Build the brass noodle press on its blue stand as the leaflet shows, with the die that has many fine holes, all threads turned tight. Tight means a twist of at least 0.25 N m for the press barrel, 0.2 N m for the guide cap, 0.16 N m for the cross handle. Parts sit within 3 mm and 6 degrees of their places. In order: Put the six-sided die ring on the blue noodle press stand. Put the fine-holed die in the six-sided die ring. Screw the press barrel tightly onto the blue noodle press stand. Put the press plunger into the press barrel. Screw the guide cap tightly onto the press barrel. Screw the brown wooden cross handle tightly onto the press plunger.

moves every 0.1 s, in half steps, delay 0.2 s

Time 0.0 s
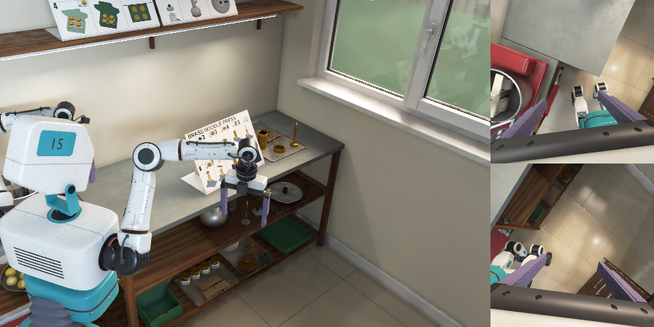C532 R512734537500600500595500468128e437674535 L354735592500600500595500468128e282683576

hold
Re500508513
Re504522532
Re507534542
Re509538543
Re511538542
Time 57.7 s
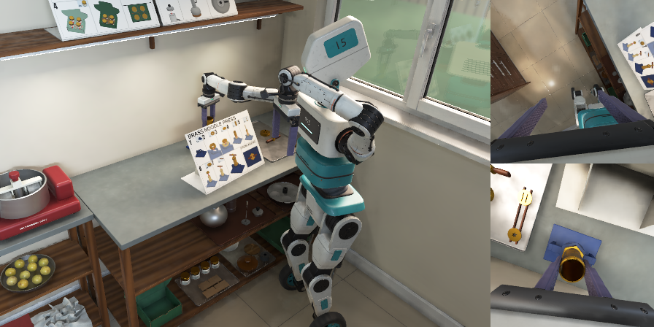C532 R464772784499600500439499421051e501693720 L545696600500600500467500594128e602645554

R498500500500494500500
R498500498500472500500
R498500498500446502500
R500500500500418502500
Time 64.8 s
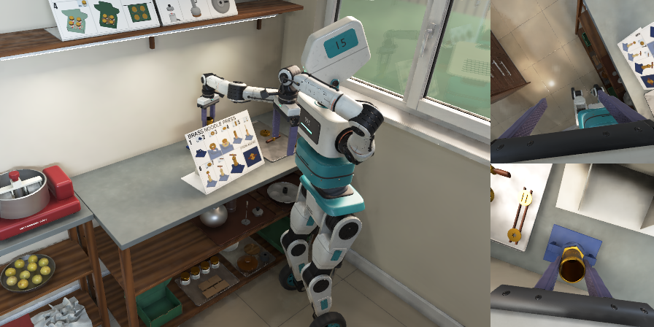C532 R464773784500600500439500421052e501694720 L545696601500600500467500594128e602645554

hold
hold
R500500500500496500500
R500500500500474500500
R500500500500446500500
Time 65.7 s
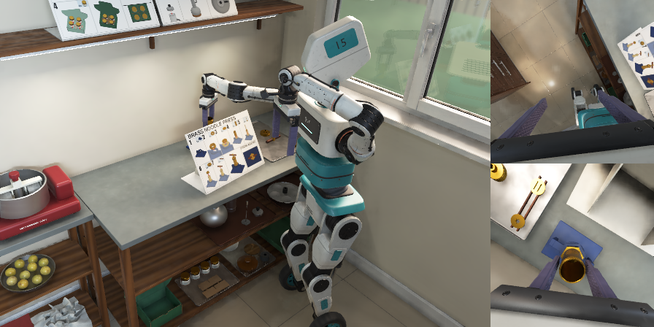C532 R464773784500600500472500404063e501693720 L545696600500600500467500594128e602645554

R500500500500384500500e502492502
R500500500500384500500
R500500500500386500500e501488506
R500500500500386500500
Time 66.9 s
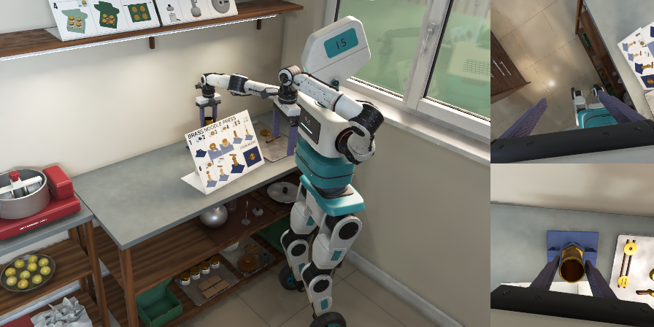C532 R464773784500600500573500568063e502686723 L545696600500600500467500594128e602645554

R500500500500386500500
R500500500500386500500e506478511
R500500502500386500500
R500500500500386500500
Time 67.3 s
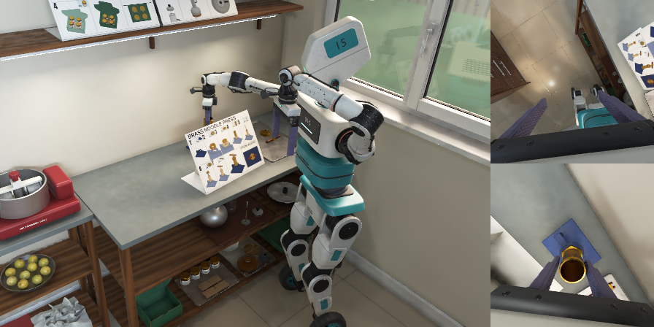C532 R464773784500600500494500600063e503683724 L545696600500600500467500594128e602645554

R500500500500386500500e508478514
R500500500500386500500
R500498500500386500500
R500500500500390500500e511478516
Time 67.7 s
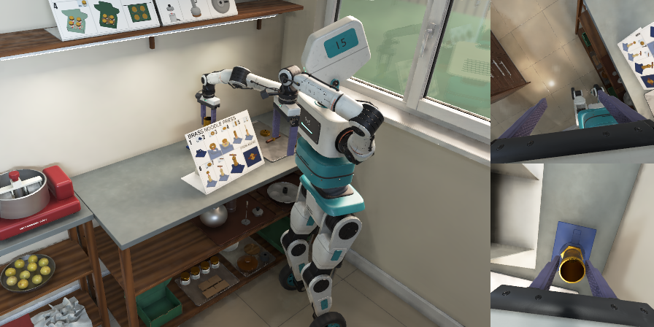C532 R464773784500600500420500560063e504678727 L545696600500600500467500594128e602644554

R500500500500408502500
R500500500500430502460
R500500500500462500460
R498500500500488500460
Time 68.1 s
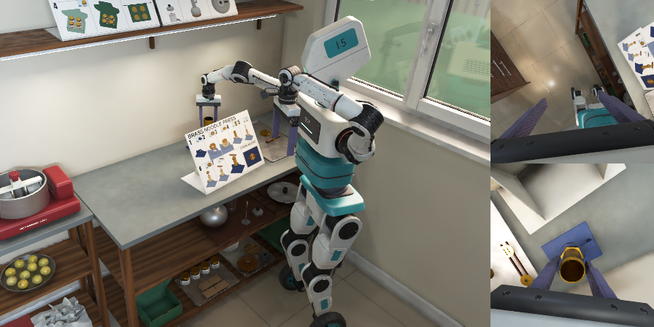C532 R464773784500600500401500484063e506673731 L545696600500600500467500594128e602645554

R500500500500498500460
R500500500500500500490
R500500500500502500490
R500500500500502500490
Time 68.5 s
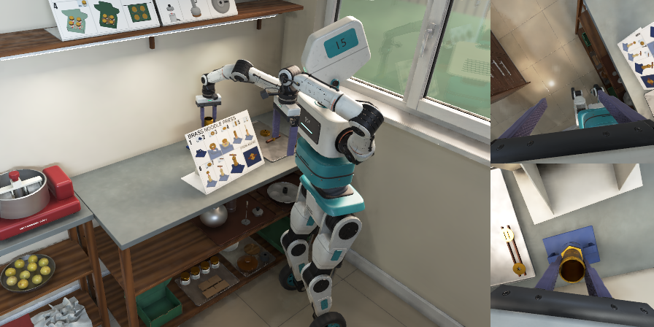C532 R464773784500600500406500466051e507673732 L545696600500600500467500594128e602645554

hold
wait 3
R500500500500526500500
R500500500500556500500
R500500500500584500500e494512487
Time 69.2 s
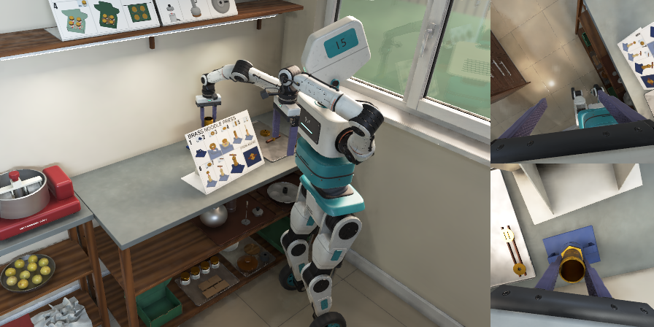C532 R464773784500600500406500467051e506673731 L545696600500600500467500594128e602645554

R500500500500604500500
R500500500500612500500e495514483
R500500500500614500500
R500500500500616500500
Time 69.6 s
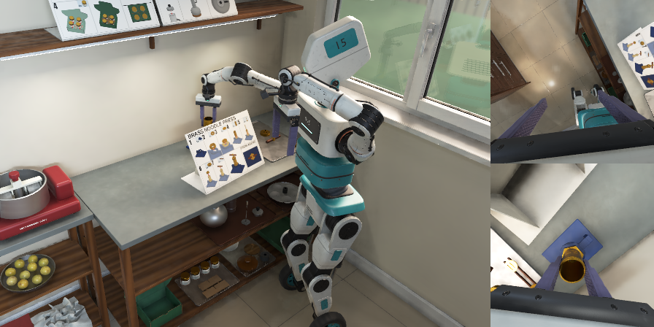C532 R464773784500600500403500526051e505676728 L545696601500600500467500594128e602645554

R500500500500614500500e493522485
R500500500500614500500
R500500500500614500500e495516491
R500500500500614500500
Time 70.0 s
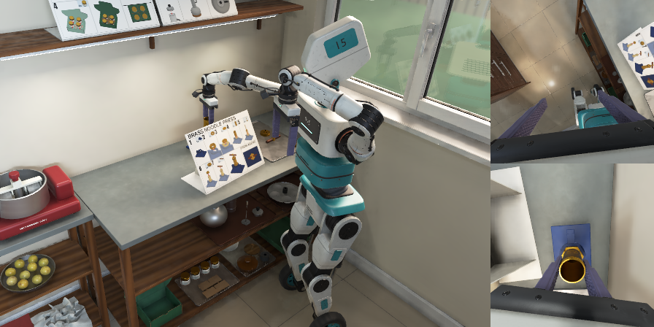C532 R464773784500600500458500591051e503681725 L545696600500600500467500594128e602645554

R500500500500614500500e495516495
R500500500500616500500
R500500500500616500500e497514495
R500500500498614500500
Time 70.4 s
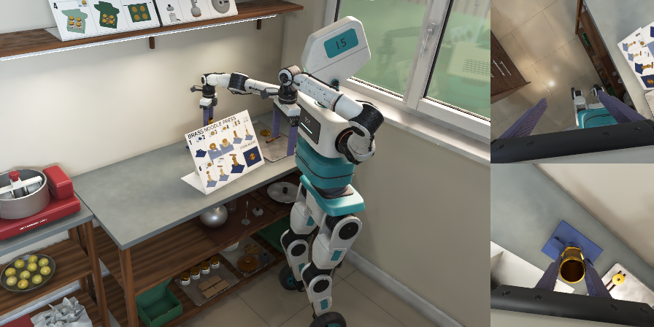C532 R464773784500600500542500591051e502684723 L545696601500600500467500594128e602645554

R500500500498614500500
R500500500500614500500e496514497
R500500500500614500500
R500500500500614500500e498510500
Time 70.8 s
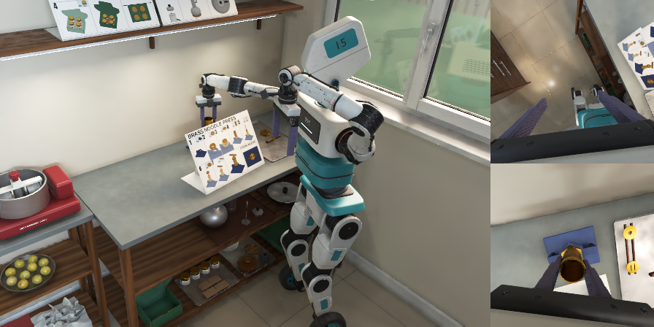C532 R464773784500600500597500525051e502688721 L545696601500600500467500594128e602645554

R500500500500614500500
R500500500500616500500e498510500
R500500500500616500500
R502500500500614502500
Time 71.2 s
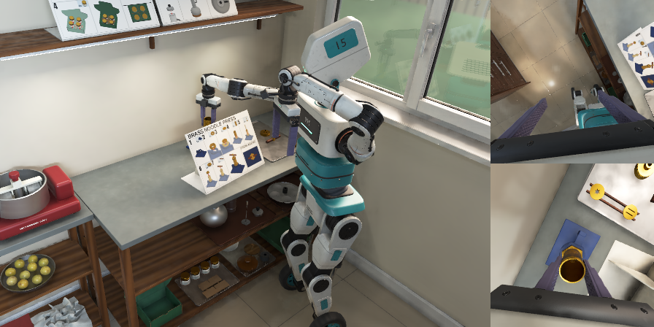C532 R464773784500600500582500442051e501691721 L545696600500600500467500594128e602645554

R502500500500614502500e498504502
R500500500498616500500
R500500500498612500500
R500500500500592500500e501502496
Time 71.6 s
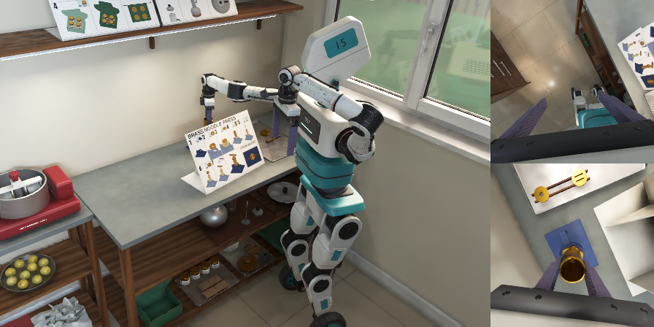C532 R464773784500600500508500400051e501693720 L545696600500600500467500594128e602645554

R500500500500568500512
R500500500500538500500
hold
hold
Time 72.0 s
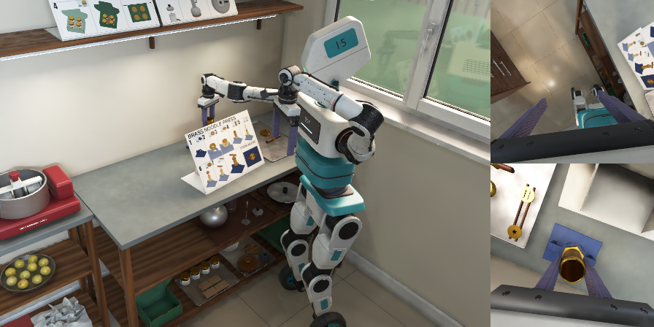C532 R464773784500600500442500419051e501694720 L545696600500600500467500594128e602645554

hold
hold
R500500500500496500500
R500500500500478500500
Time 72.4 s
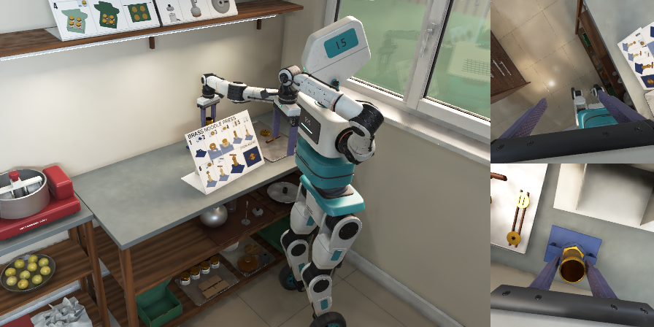C532 R464773784500600500438500422063e501694720 L545696600500600500467500594128e602645554

R500500500500452500500
R500500500500426500500
R500500500500408500500e502488500
R500500500500400500500
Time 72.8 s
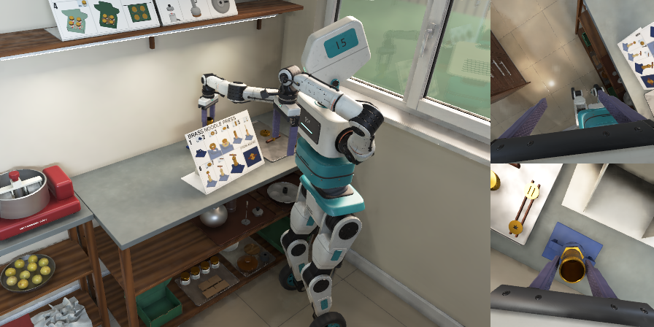C532 R464773784500600500460500409063e501694720 L545696600500600500467500594128e602645554

R502500500500400500500
R500500500500400500500e502490500
R498500500500398500500
R500500500500398500500
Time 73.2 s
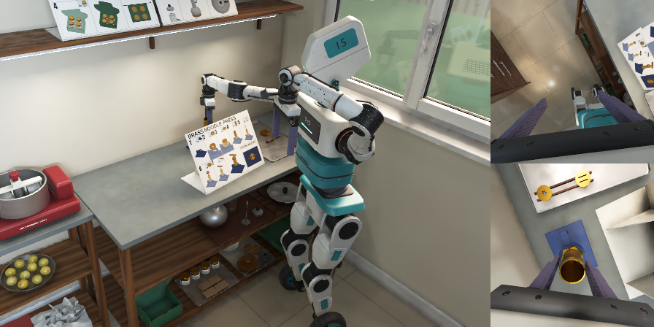C532 R464773784500600500533500406063e501693720 L545696601500600500467500594128e602645554

R502500500500400500500e502488502
R500500500500400500500
R500500500500398500500
R500500498500398500500e502488502
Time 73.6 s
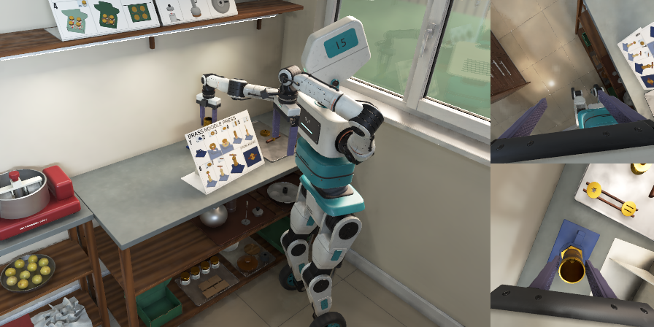C532 R464773784500600500589500455063e501690721 L545696600500600500467500594128e602645554

R500500500500402500500
R500500502500418500500
R500500500500440500460
R500498500500468500460e502492502
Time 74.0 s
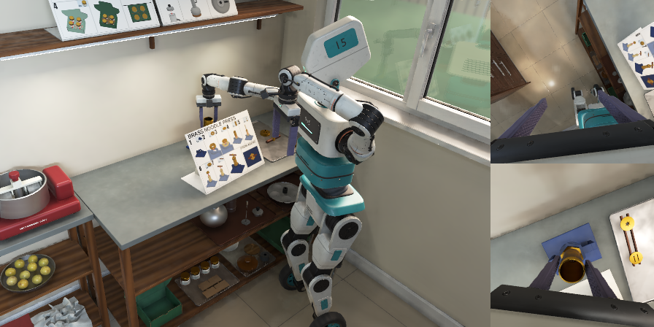C532 R464773784500600500596500528063e502688721 L545696600500600500467500594128e602644554

R500498500500490498460
R500500500
R500502500500500500460
R500502500500500500490
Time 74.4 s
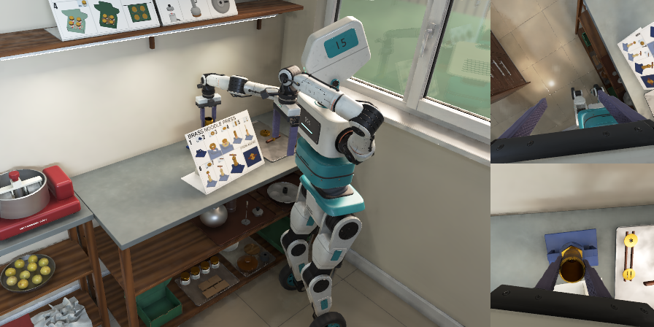C532 R464773784500600500588500548051e502687722 L545696600500600500467500594128e602645554

R500502500500500500490
R502502500500500500490
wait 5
R500502500500522500500
R500502500500548500500
R500502500500570500500e498508498
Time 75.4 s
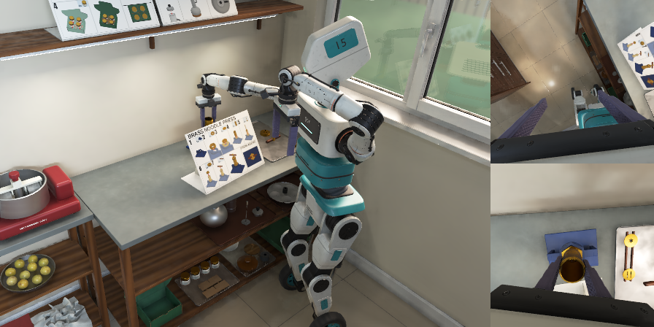C532 R464773784500600500589500546051e502687722 L545696600500600500467500594128e602645554

R500502500500586500500
R500502500500592500500e498508498
R500502500500594500500
R500502500500594500500
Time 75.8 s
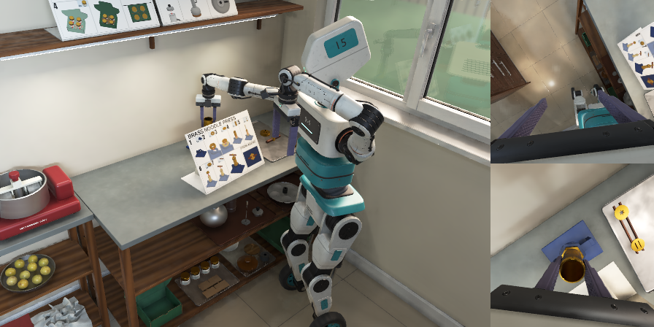C532 R464773784500600500600500491051e502689721 L545696600500600500467500594128e602645554

R500502500500594500500e498508500
R500502500500592500500
R500502500500588500500
R500502500500566500500
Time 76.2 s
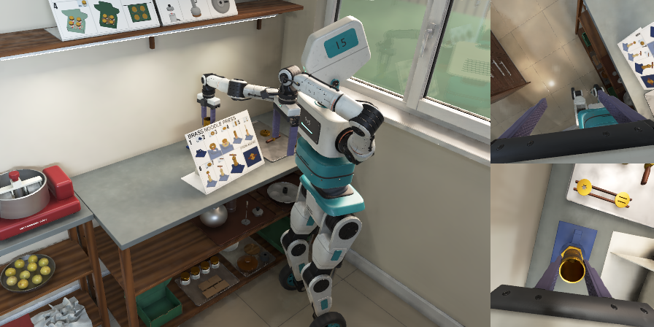C532 R464773784500600500570500428051e501691721 L545696600500600500467500594128e602645554

R500502500498542500500
R500502500498532500500e502496502
R500502500500530500500
R500502500500528500500
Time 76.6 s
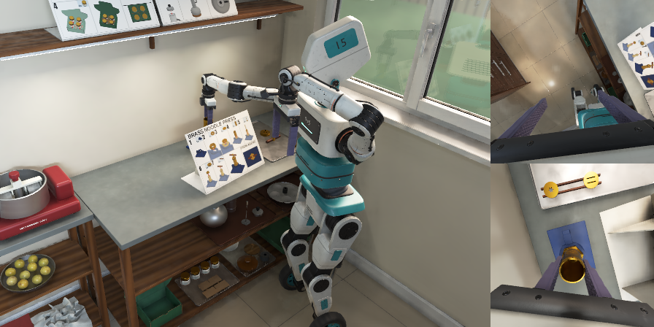C532 R464773784500600500531500405051e501693720 L545696600500600500467500594128e602645554

R500502500498530500500
R500502500498532500500
R500502500498530500500
R500500500500498500500
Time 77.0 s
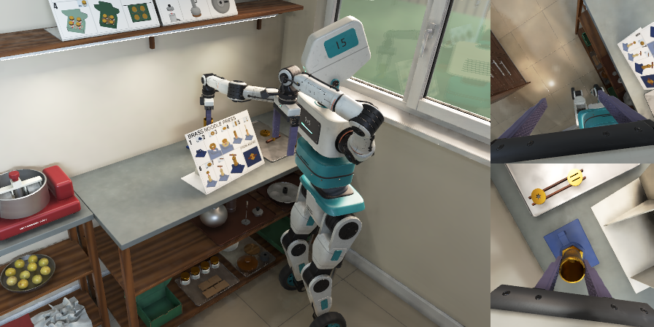C532 R464773784500600500510500401051e501693720 L545696600500600500467500594128e602645554

hold
R500500500500496500500
hold
hold
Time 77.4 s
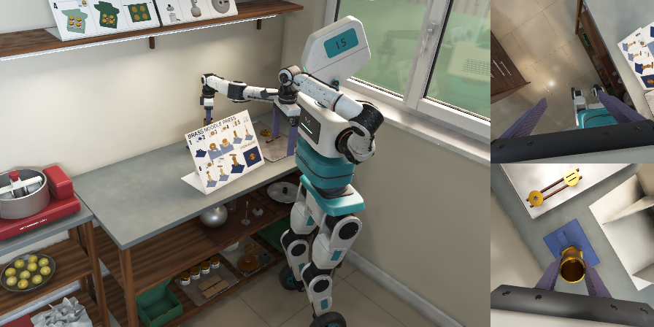C532 R464773784500600500508500400051e501693720 L545696600500600500467500594128e602645554

R500500500500516500500
R500500500500530500519
R500500500500522500500
hold
hold
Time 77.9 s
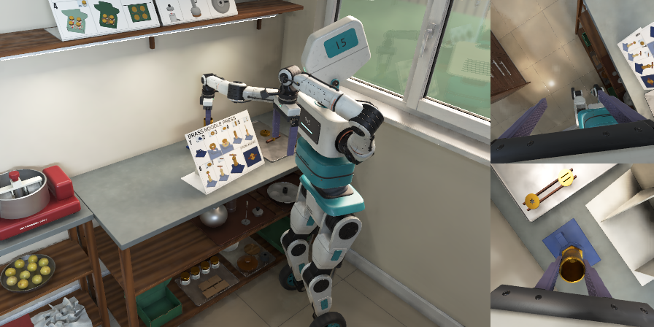C532 R464773784500600500498500400051e501694720 L545696601500600500467500594128e602645554

hold
hold
R500496500
R500480500
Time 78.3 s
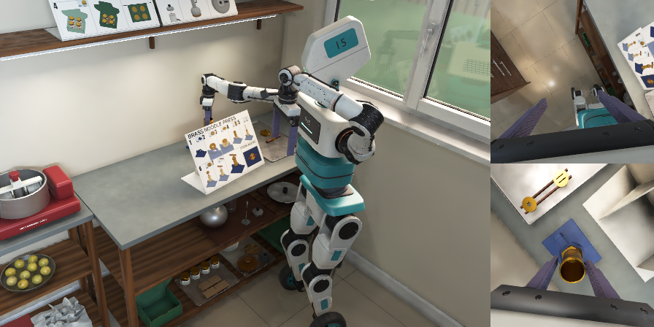C532 R464773784500600500494500400070e501694720 L545696601500600500467500594128e602645554

R500458500
R502430500e504458503
R508412501500500500468e508444499
R532422512
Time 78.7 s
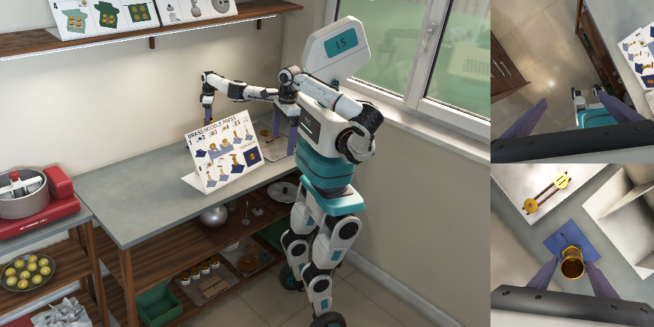C532 R464769784500600500494500400070e501692719 L545696601500600500467500594128e602645554

R563446521498498498500
R586470529
R600486531500498498500
R604492530500496500500e506478501
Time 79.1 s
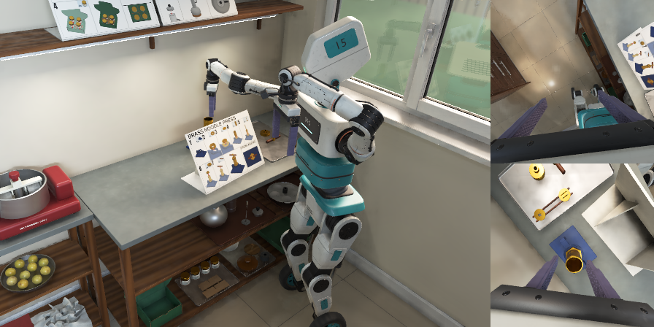C532 R471753786500600500494500400067e503682719 L545696600500600500467500594128e602645554

R605494526500496500500e508470510
R607494525500496498500
R608496523500496498500
R608500521500496498500
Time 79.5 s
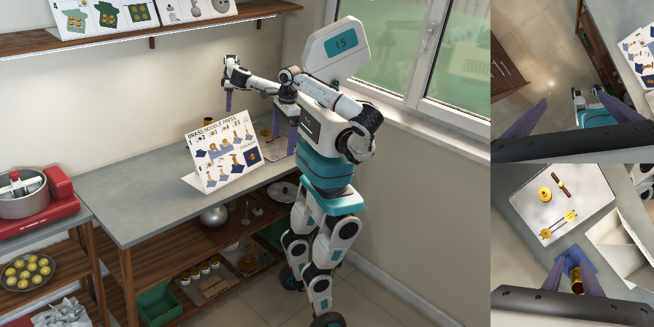C532 R493750793499600500497500400038e505676719 L545696600500600500467500594128e602644554

R608504519500496498500e507484530
R609504517500496498500e510480536
R609504513500494498500e511482541
R608504508500494498500e513484543
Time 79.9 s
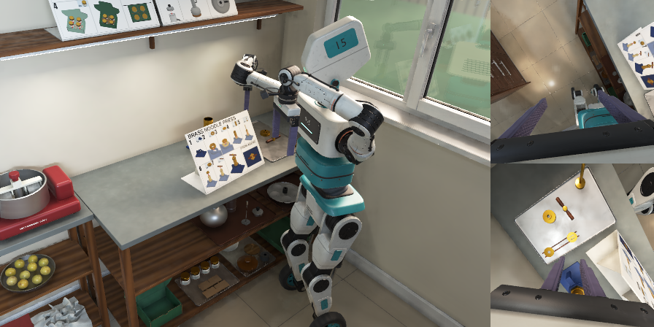C532 R517750798499600500500500400038e506672724 L545696600500600500467500594128e602645554

R608506507500496498500e516486549
R609504505500496498500e517488554
R609504503500496498500e522486559
R610504499500496498500
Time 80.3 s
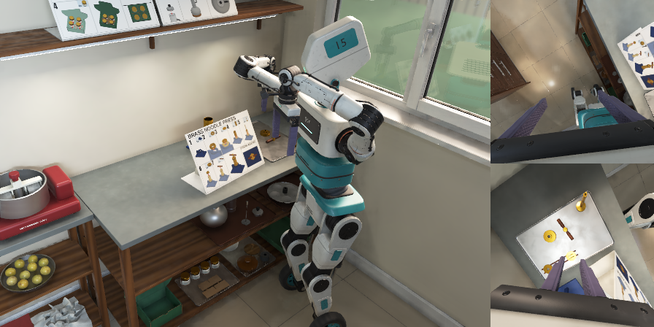C532 R541751800499600500504500400038e509668734 L545696600500600500467500594128e602645554

R610504497
R609504494498496498500
R605510492
R587528493500498498500
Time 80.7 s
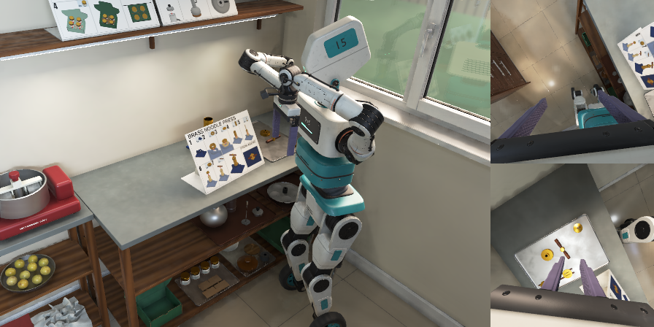C532 R566751800499600500506500400038e515665748 L545696600500600500467500594128e602645554

R562544494
R531544495e523504532
R509536497
R500520500
